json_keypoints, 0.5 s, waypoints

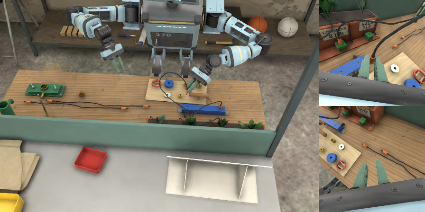R 499 -255 211, 42 42 -80, 71 -71 0, 21. L 540 117 121, 63 -61 -48, -70 -72 0, 12. Base. Camera 1728 70 1398, -64 -6 -77, -9 100 -1
{"right": {"points": [448.4, -305.7, 307.7, 484.6, -240.6, 211.4, 513.5, -269.5, 211.4]}, "left": {"points": [464.9, 190.6, 178.9, 528.9, 105.9, 120.8, 551.2, 128.6, 120.8]}, "base": [0.0, 0.0, 0.000]}

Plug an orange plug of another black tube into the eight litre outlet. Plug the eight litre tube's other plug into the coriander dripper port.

{"right": {"points": [438.8, -335.6, 311.9, 472.7, -272.2, 213.6, 501.6, -301.0, 213.5]}, "left": {"points": [468.0, 184.2, 165.4, 536.2, 103.6, 107.4, 550.4, 118.2, 107.4]}}
